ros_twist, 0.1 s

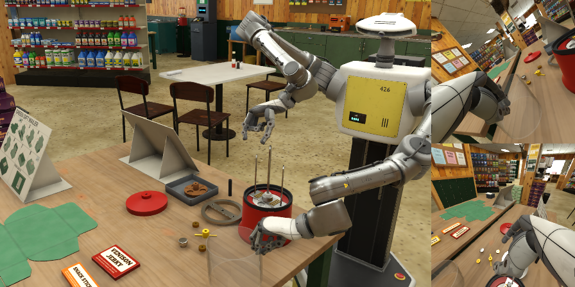R 623 -209 364, 53 6 -85, 12 -99 0, 29, tips 13 19 134, 16 82 135, 7 47 80, -11 43 71. L 834 -32 135, 12 -34 -93, -32 87 -36, 0, tips 17 -43 133, 26 -58 135, 7 -56 135, -11 -47 60. Base. Camera 1568 411 794, -72 -59 -37, -64 77 0

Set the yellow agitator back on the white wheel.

right_twist: {linear: {x: 0.143, y: -0.170, z: -0.029}, angular: {x: 0.00, y: -0.03, z: 0.47}}
right_gripper: {position: 0.029}
right_thumb: {thumb_x: 0.000, thumb_y: 0.000, thumb_z: 0.000}
right_index: {index_x: 0.000, index_y: 0.000, index_z: 0.000}
right_middle: {middle_x: 0.000, middle_y: 0.000, middle_z: 0.000}
right_ring: {ring_x: 0.000, ring_y: 0.000, ring_z: 0.000}
left_twist: {linear: {x: 0.000, y: 0.000, z: 0.000}, angular: {x: 0.00, y: 0.00, z: 0.00}}
left_gripper: {position: 0.000}
left_thumb: {thumb_x: 0.000, thumb_y: 0.000, thumb_z: 0.000}
left_index: {index_x: 0.000, index_y: 0.000, index_z: 0.000}
left_middle: {middle_x: 0.000, middle_y: 0.000, middle_z: 0.000}
left_ring: {ring_x: 0.000, ring_y: 0.000, ring_z: 0.000}
cmd_vel: {linear: {x: 0.000, y: 0.000}, angular: {z: 0.00}}
